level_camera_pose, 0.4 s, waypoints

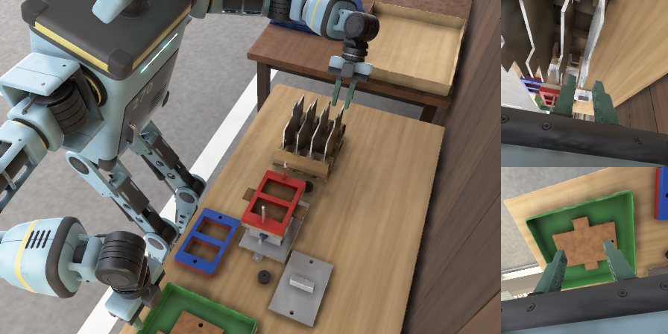R -223 827 328, -1 100 0, 43 1 90, 53. L 237 805 908, -21 85 -49, 91 0 -40, 24. Base. Camera 1005, -2 77 64, 100 2 0
R444707332499600500543501590053 L559701477479585451591500460024 B500500500

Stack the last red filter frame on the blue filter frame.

R461696351499600501542500591049
